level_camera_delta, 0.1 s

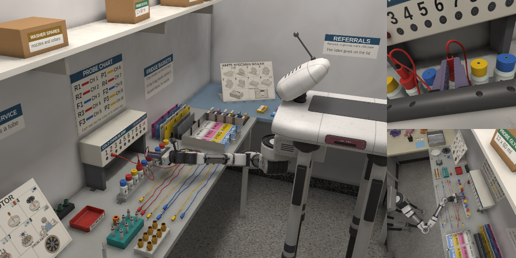R -220 971 1745, -92 12 38, 39 0 92, 11. Base. Camera 1934, 0 43 90, 100 0 0

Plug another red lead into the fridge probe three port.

R500500500500500500515 B500500500
